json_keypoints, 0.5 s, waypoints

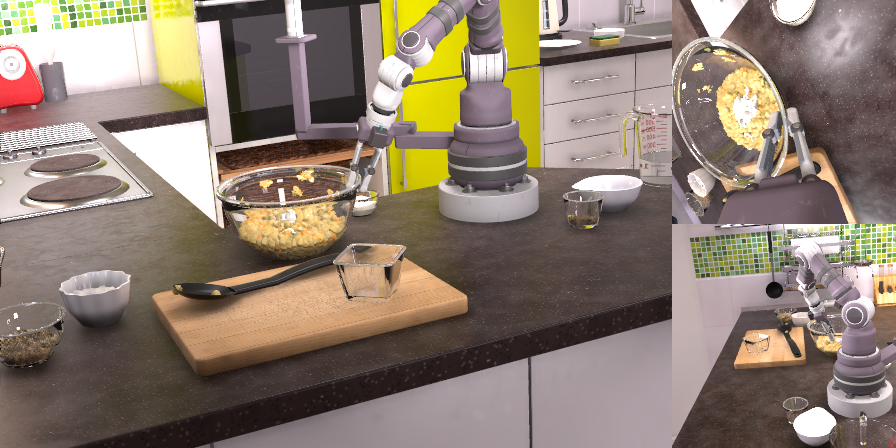R 215 -153 105, -13 -42 -90, -50 81 -31, 8. Camera 1561 387 480, -88 -38 -29, -38 92 -7
{"arm": {"points": [230.5, -102.4, 212.5, 222.4, -164.2, 109.0, 208.3, -141.7, 100.4]}}

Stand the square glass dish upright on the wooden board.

{"arm": {"points": [239.3, -115.8, 212.5, 229.8, -175.0, 108.0, 219.2, -158.0, 101.4]}}
